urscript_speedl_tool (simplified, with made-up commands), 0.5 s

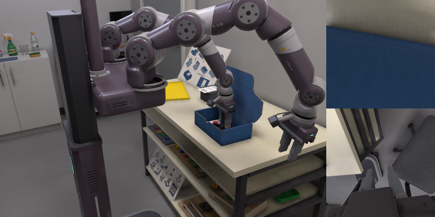R 371 494 768, -9 98 20, 36 21 -91, 30. L 265 601 1193, 4 100 2, 37 1 -93, 31. Base. Camera 635, -2 39 92, 100 4 0

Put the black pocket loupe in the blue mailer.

right: speedl(in_tool([0.000, 0.000, 0.000, 0.00, 0.00, 0.00]), a=5)
right: rq_move(173)
left: speedl(in_tool([-0.001, 0.000, 0.026, 0.00, 0.00, 0.00]), a=5)
left: rq_move(177)
set_base([0.000, 0.000, 0.000])
